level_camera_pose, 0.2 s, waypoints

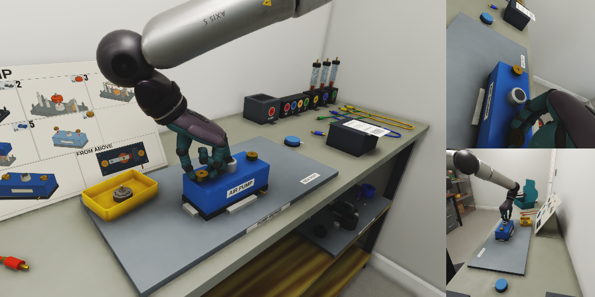R -27 272 444, 0 100 0, 95 0 32, 20, tips 14 29 124, 24 63 125, 6 65 124, -10 41 61, -21 40 55. Camera 369, 2 45 90, 100 -5 0
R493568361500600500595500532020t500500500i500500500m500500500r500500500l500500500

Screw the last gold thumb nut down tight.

R493568361500600500567500575023t500497500i500502500m500502500
